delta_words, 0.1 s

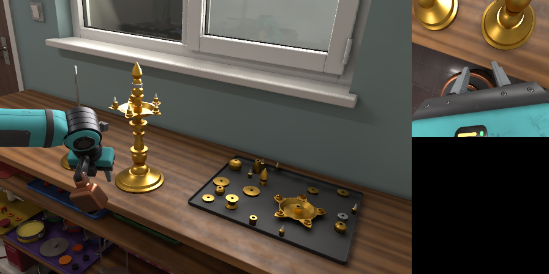R -278 537 843, -2 88 47, 100 1 3, 50. Base. Camera 622, 2 42 91, 100 -6 0

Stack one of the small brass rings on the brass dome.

R right 64 down 2 near 20 tipaway 0 B500500500
